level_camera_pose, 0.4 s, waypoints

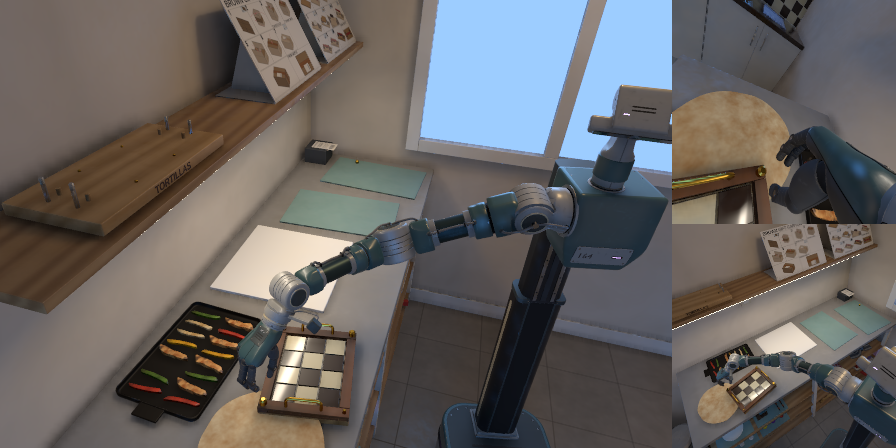R -141 901 744, 0 100 0, -69 0 -73, 32, tips 15 23 125, 24 70 125, 7 70 125, -10 41 66, -21 40 59. Base. Camera 1009, 2 53 84, 100 -3 0
R465725436500600500431500427032t500500500i500500500m500500500r500500500l500500500 B500500500

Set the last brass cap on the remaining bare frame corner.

R465722437500600499430500429032r500500499l500499501
